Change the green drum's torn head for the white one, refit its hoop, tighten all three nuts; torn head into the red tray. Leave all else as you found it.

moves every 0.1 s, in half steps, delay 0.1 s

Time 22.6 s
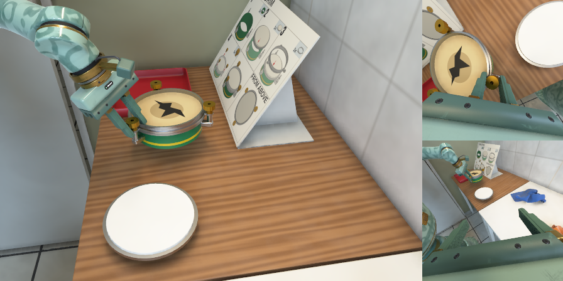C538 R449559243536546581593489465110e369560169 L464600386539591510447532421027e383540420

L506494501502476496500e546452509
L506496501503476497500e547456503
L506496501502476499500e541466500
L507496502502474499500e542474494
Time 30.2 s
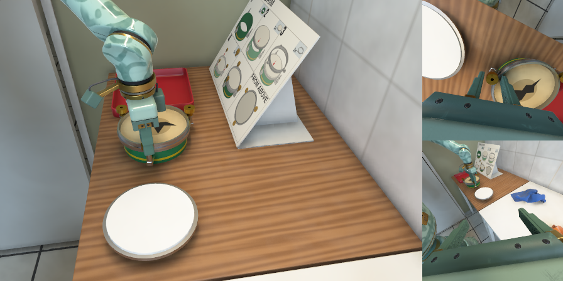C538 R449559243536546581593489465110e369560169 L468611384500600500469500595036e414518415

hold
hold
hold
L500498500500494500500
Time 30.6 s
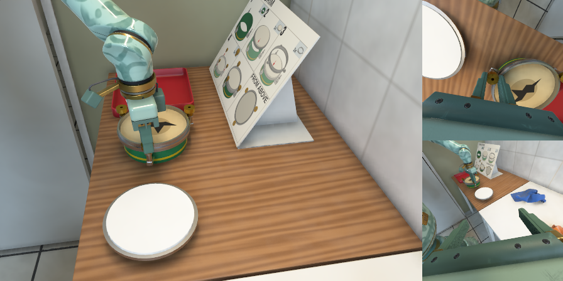C538 R449559243536546581593489465110e369561169 L468610384500600500469500595024e414518415

L500498500500456500500
L500498500499416498500e500502500
L499498498499398498500
L499498498499394498500
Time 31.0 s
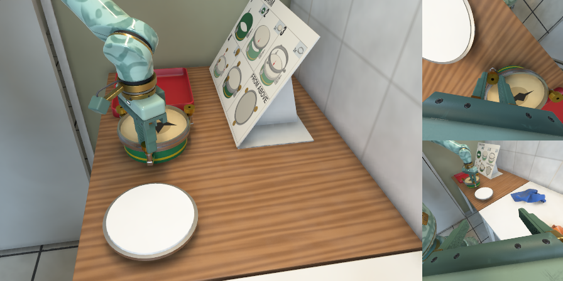C538 R449559243536546581593489465110e369561169 L468610384500600501426499567024e414519415

L500498500499394498500
L500498500497394497500
L500498500497394497500
L500498500497396497500
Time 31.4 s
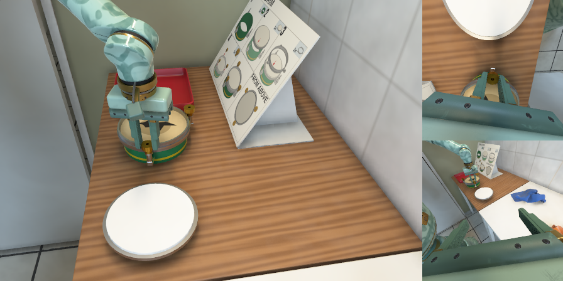C538 R449559243536546581593489465110e369561169 L468610384499600500400499492024e413521415

L500498500499394498500
L499500498499394498500
L499498498500394497500e494504502
L497498500500392497500
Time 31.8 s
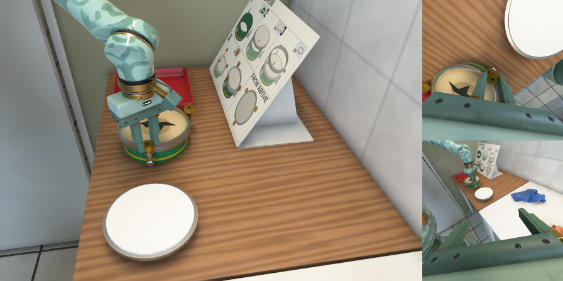C538 R449559243536546581593489465110e369560169 L468610384500600500437500423024e412523416

L500498500499394498500
L500498500499394498500
L500500500499394498500
L498498501499394498500
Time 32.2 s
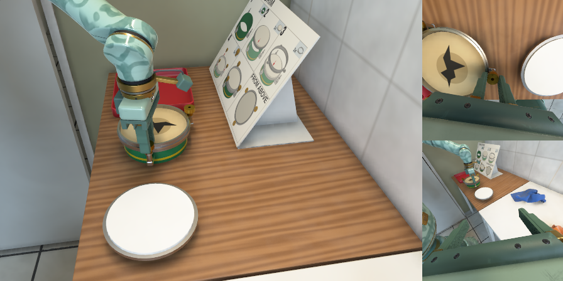C538 R449559243536546581593489465110e369560169 L468610384500600500522500402024e410525416

L497498500499394498500e500502500
L500500500499394498500
L500500500499394498500
L500498500499394498500
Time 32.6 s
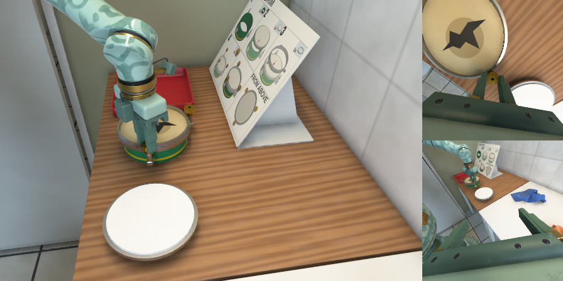C538 R449559243536546581593489465110e369561169 L468610384500600501580501440024e410526416

L499498498499394498500
L500498500497394497500
L500500500497396497500
L500500500499396498500
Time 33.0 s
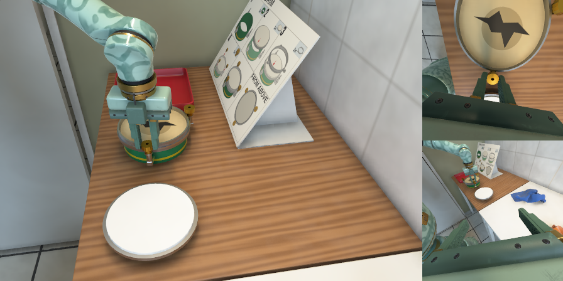C538 R449559243536546581593489465110e369561169 L468610384500600500599500515024e409529416

L498498501499394498500
L497498500499402498500
L499500498499438498500
L500500500500478500500
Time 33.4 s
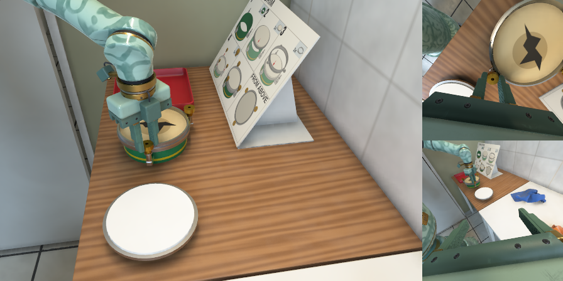C538 R449559243536546581593489465110e369561169 L468610384500600500568500573024e408531416

hold
hold
L500500500500502500512
hold
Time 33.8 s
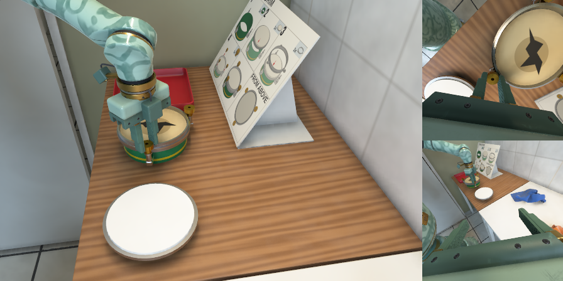C538 R449559243536546581593489465110e369561169 L468610384500600500567500574036e408531416

L500498500500508500500
L500498500502544499500e504488502
L500498500502584499500
L500500500501602502500
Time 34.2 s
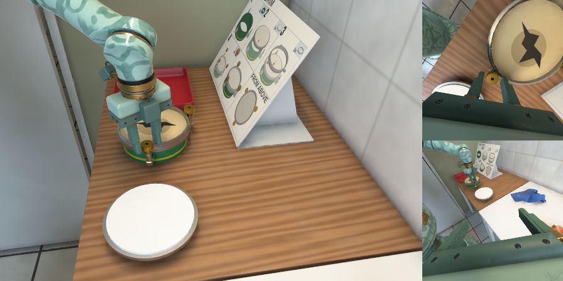C538 R449559243536546581593489465110e369561169 L468610384501600500588499548036e408529416

L497500500501604502500
L498498501501606502500
L500498500501608502500
L500500500501606502500
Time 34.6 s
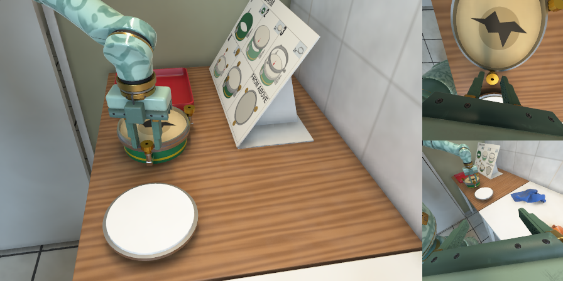C538 R449559243536546581593489465110e369561169 L468610384500600500595500470036e409528416

L500500500500606500500
L500498500500606500500
L498498501501604502500e506486501
L498500501501604502500
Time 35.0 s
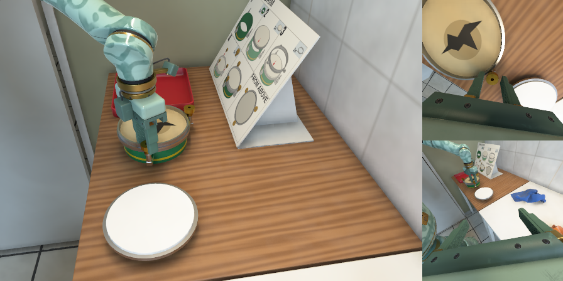C538 R449559243536546581593489465110e369561169 L468610384500600500544500410036e410525416

L500500500500604500500
L499498498500606500500
L500498500503608500500
L500498500503606500500
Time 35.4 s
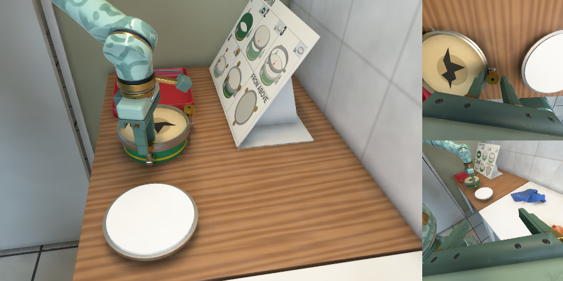C538 R449559243536546581593489465110e369561169 L468610384500600500466500406036e411524416

L498500501501604502500
L500500500500606500500
L500500500500606500500e504488499
L498498501501604502500
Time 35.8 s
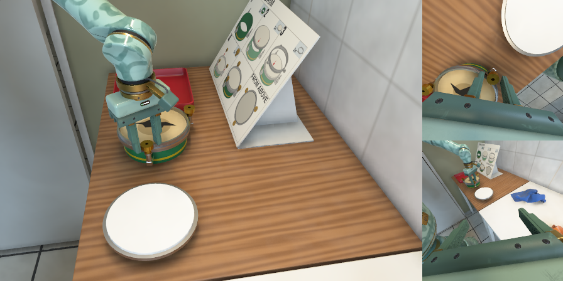C538 R449559243536546581593489465110e369560169 L468610384501600500409501459036e412522416

L500498500501606502500
L499500498501606502500
L500500500501604502500
L500498500501606502500
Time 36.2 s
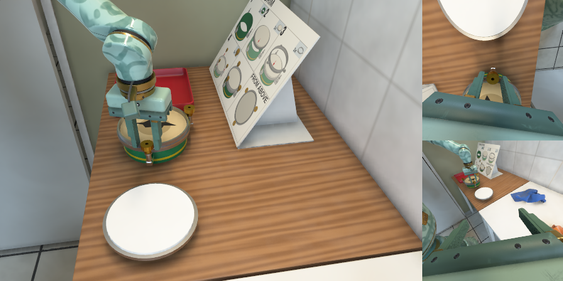C538 R449559243536546581593489465110e369560169 L468610384500600500407500538036e413520415

L500498500501604502500
L498498501501606502500e504488499
L498500501501600502500
L500500500500562500500
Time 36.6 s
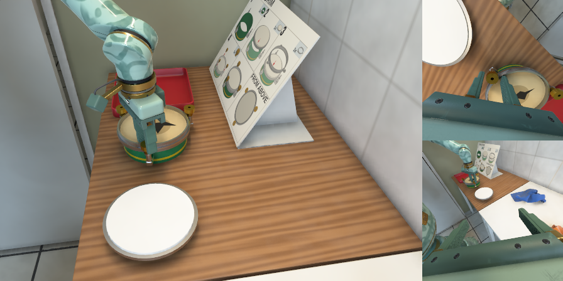C538 R449559243536546581593489465110e369560169 L468610384500600500461500592036e414518415

hold
hold
hold
L500498500500500500479
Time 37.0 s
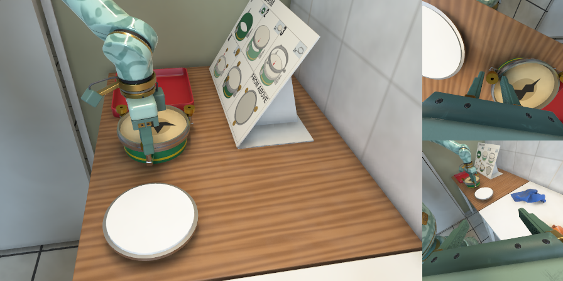C538 R449559243536546581593489465110e369560169 L468610384500600500469500595036e414518415

hold
hold
hold
L498498501500476500500
L498498501500434500500
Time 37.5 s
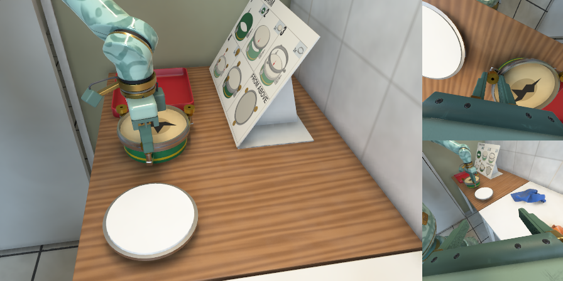C538 R449559243536546581593489465110e369560169 L468610384500600500468500595024e414518415

L500498500499404498500
L499498498499394498500
L499498498499396498500e498500501
L499498498499394498500
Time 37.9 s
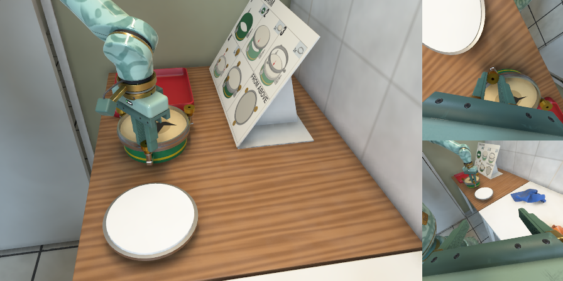C538 R449559243536546581593489465110e369560169 L468610384499600501413499550024e413519415

L500498500497396497500
L500498500497394497500
L500498500499394498500
L499498498500396497500
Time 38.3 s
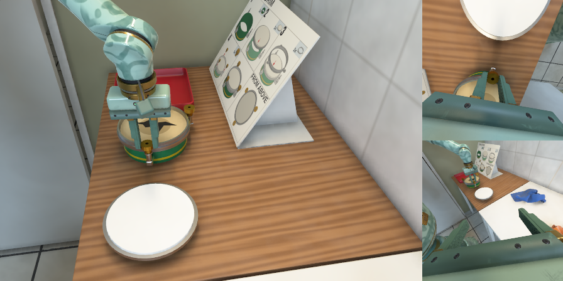C538 R449559243536546581593489465110e369560169 L468610384499600500404499472024e412521416

L499498498500394497500
L500498500499394498500
L500498500499394498500
L500498500499394498500
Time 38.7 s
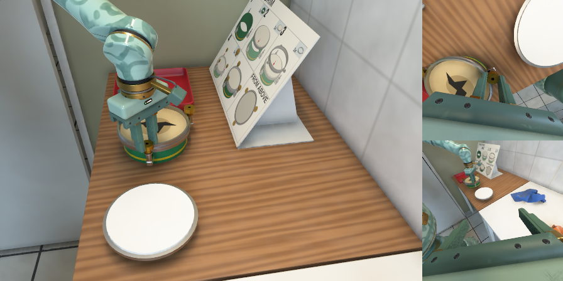C538 R449559243536546581593489465110e369560169 L468610384500600500453500412024e411523416

L500498500499396498500
L498498501499394498500
L497500500499392498500e500502500
L500500500499394498500
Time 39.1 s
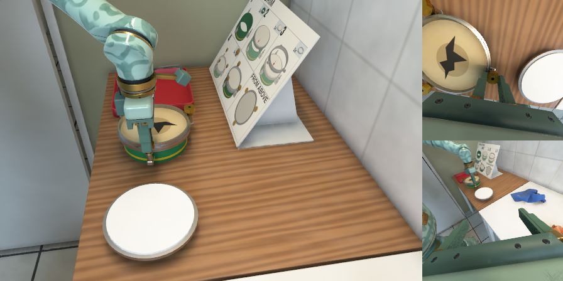C538 R449559243536546581593489465110e369561169 L468610384500600500532500405024e410525416

L500498500499396498500
L498498501499394498500
L498498501499394498500
L500500500499394498500
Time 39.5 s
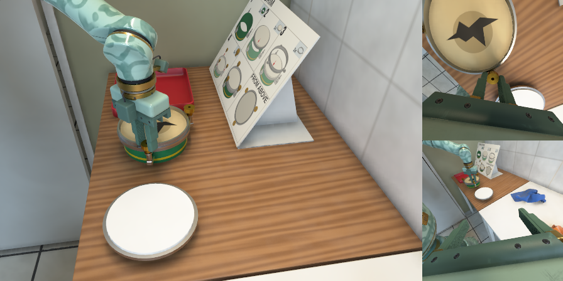C538 R449559243536546581593489465110e369561169 L468610384500600500590500457024e409527416

L500500500499394498500
L500498500499394498500
L497498500499396498500
L499498498500394497500
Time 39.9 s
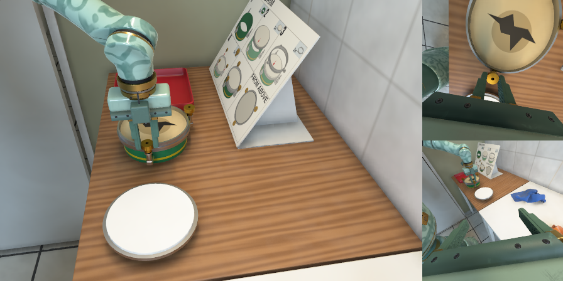C538 R449559243536546581593489465110e369561169 L468610384499600500594501535024e408529416

L500498500500418497500
L500498500499462498500
hold
hold
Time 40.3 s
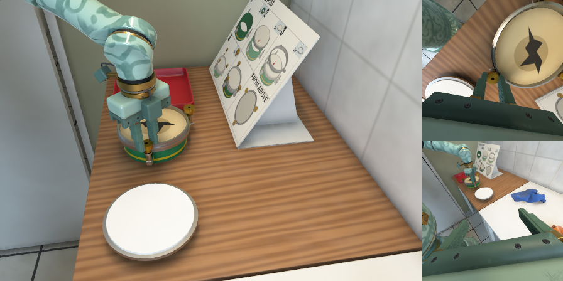C538 R449559243536546581593489465110e369561169 L468610384500600500567500574024e407531416

L500498500500500500512
hold
hold
hold
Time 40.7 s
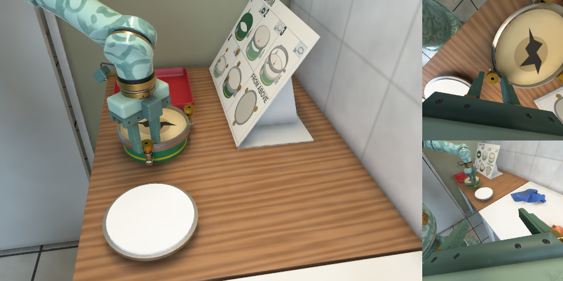C538 R449559243536546581593489465110e369561169 L468610384500600500567500574036e407531416

L500500500500508500500
L500500500500546500500e506488501
L499500498500586500500
L497498500501602502500
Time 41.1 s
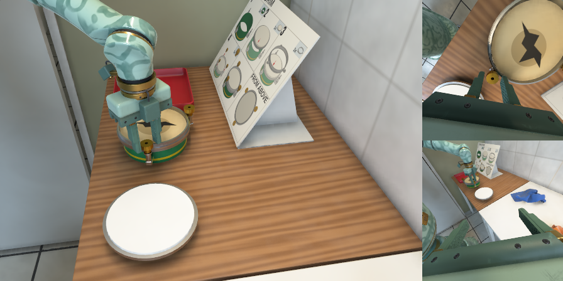C538 R449559243536546581593489465110e369560169 L468610384500600500592500539036e408529416

L498500501503606500500
L498500501500606500500
L500498500500604500500
L500498500501606502500
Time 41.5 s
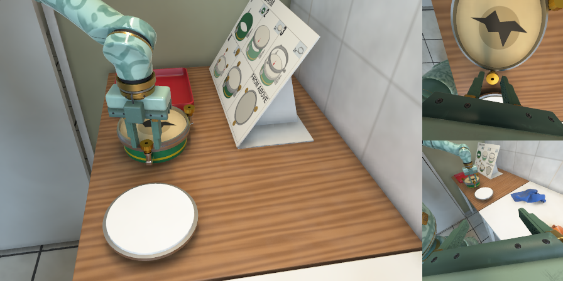C538 R449559243536546581593489465110e369560169 L468610384500600500595500470036e409527416

L500500500503606500500
L500500500500604500500
L498498501500604500500
L497500500501606502500
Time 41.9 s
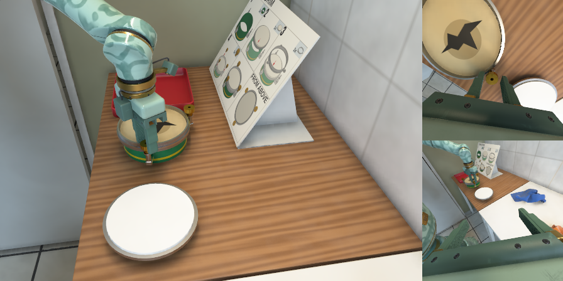C538 R449559243536546581593489465110e369560169 L467610384500600500545500410036e410526416

L499500498503606500500e509486498
L500500500501604502500
L500498500500606500500
L498500501500606500500
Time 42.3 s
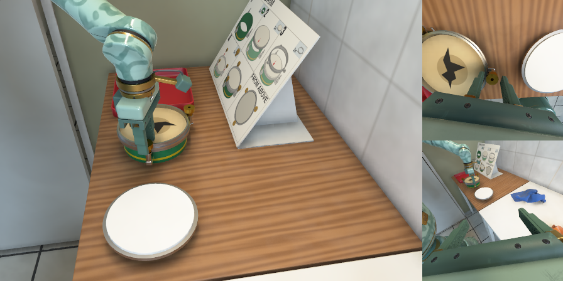C538 R449559243536546581593489465110e369560169 L467610384500600500466500406036e411523416

L500498500501604502500
L500498500501604502500
L499500498501604502500
L500500500500608500500
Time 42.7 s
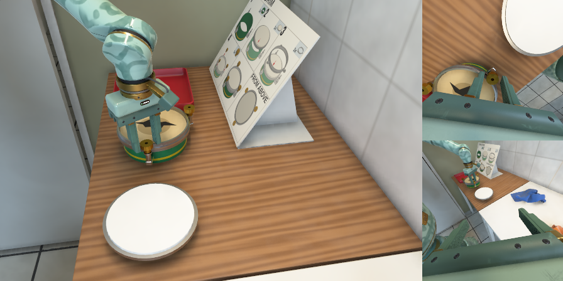C538 R449559243536546581593489465110e369560169 L467610384500600500409500459036e412522416

L500500500500606500500
L498498501501604502500
L497498500501604502500e509486498
L500498500500606500500
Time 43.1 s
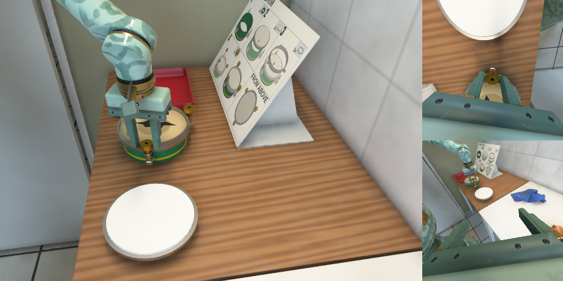C538 R449559243536546581593489465110e369561169 L467610384500600500407500538036e413519416

L500500500501606502500
L500500500503606500500
L499500498501598502500
L500498500500562500500
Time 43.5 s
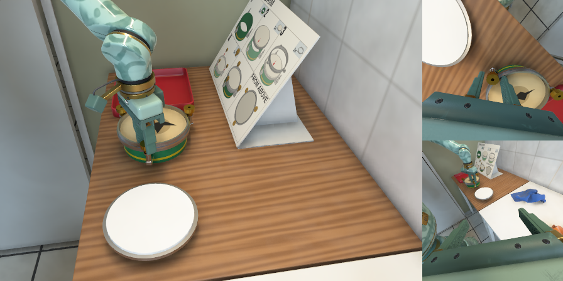C538 R449559243536546581593489465110e369561169 L467610384500600500461500592036e414518415

L498500501500520500500
L498500501
hold
L500498500500500500479
hold
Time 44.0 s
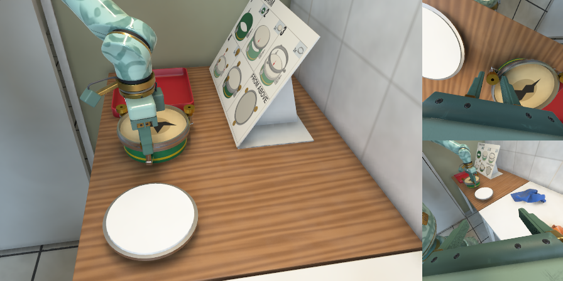C538 R449559243536546581593489465110e369561169 L467610384500600500470500595036e414518415

hold
hold
L500500500500492500500
L500500500500454500500
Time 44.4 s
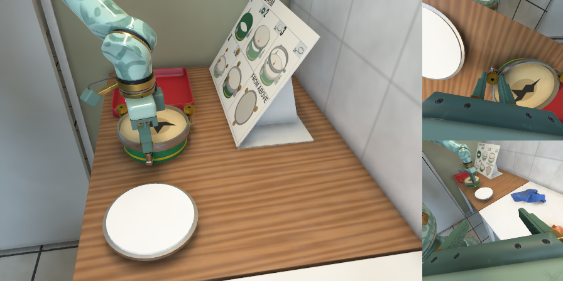C538 R449559243536546581593489465110e369561169 L467610384500600500469500595024e414518415

L500500500499414498500
L500500500499396498500
L500500500499396498500
L500500500499396498500
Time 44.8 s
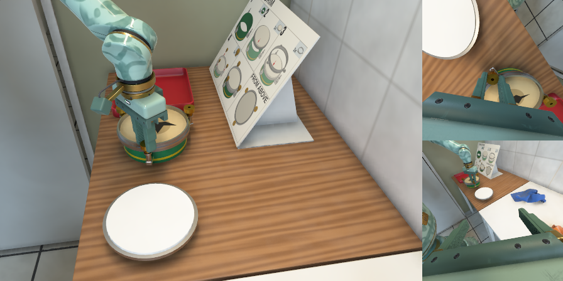C538 R449559243536546581593489465110e369561169 L467610384500600500419499558024e413520415

L500500500497396497500e494504502
L499500498497394497500
L497500500499394498500
L497500500499394498500
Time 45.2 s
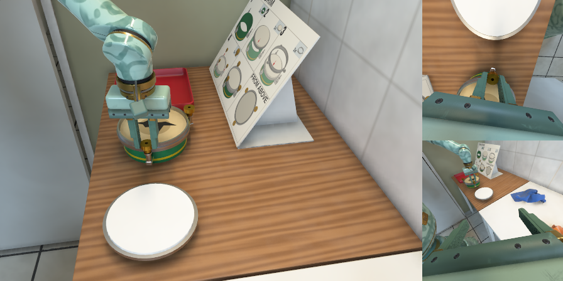C538 R449559243536546581593489465110e369560169 L467610384500600500402500483024e412521416

L500500500499394498500
L500500500499394498500
L500500500500396497500
L500500500500396497500
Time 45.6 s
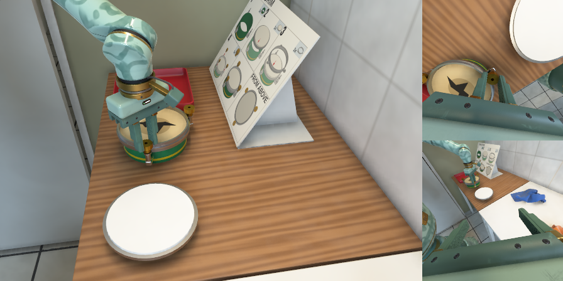C538 R449559243536546581593489465110e369560169 L467610384500600500444500417024e411523416

L500500500499392498500e498502501
L500500500499394498500
L499500498499394498500
L499500498499394498500
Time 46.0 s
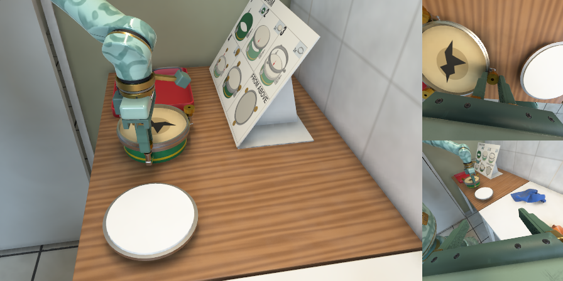C538 R449559243536546581593489465110e369561169 L467610384500600500522500402024e410524416

L499500498499394498500
L499500498497396500500
L499500498497394500500
L499500498499394498500
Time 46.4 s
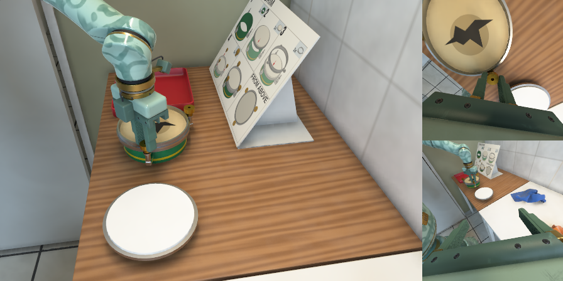C538 R449559243536546581593489465110e369561169 L467610384500600500585501448024e409527416

L500500500499396498500
L500500500497396497500
L500500500497392497500e496504501
L500500500499394498500
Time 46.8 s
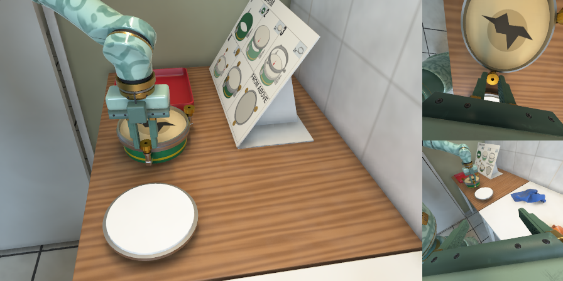C538 R449559243536546581593489465110e369561169 L467610384500600500597500526024e408529416

L500500500499404498500
L500500500499440498500
L500500500500478500500
hold
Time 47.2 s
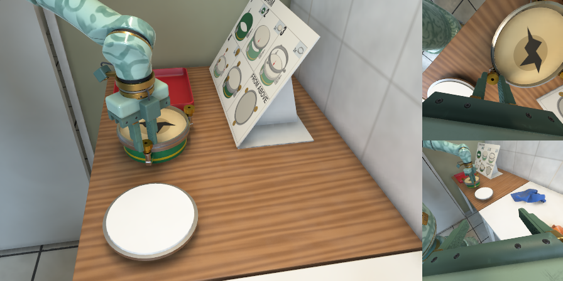C538 R449559243536546581593489465110e369561169 L467610384500600500568500574024e407530416

hold
L500500500502500499512
hold
L500500500500500500500
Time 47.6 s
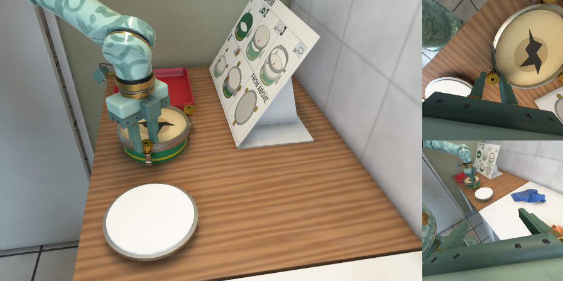C538 R449559243536546581593489465110e369561169 L467610384500600500567500574036e407530416

hold
L499498498500508500500
L499498498500544500500
L500498500500584500500
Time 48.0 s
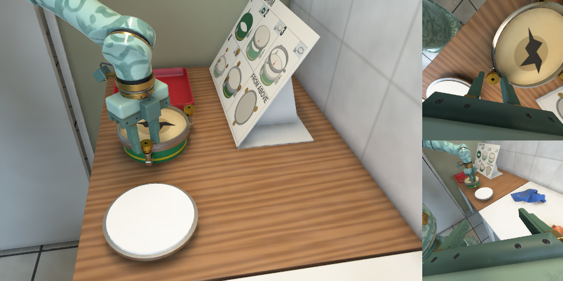C538 R449559243536546581593489465110e369561169 L467610384500600500577500564036e408530416

L500500500501602502500
L498500501501604502500
L500498500500604500500
L498498501500606500500
